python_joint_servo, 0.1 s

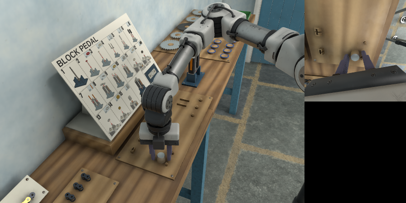R joints 37 94 -103 124 86 -77 156, 602 159 22, 1 -1 -100, -93 -36 0, 38. Torso joints 690. Camera 354 624 643, 39 -69 -61, -89 -45 -7
arm.servo_j([0.638, 1.646, -1.806, 2.163, 1.495, -1.340, 2.728])
arm.gripper.move(0.038)
torso.move(0.690)

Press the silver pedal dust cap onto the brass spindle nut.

arm.servo_j([0.637, 1.640, -1.812, 2.161, 1.486, -1.338, 2.729])
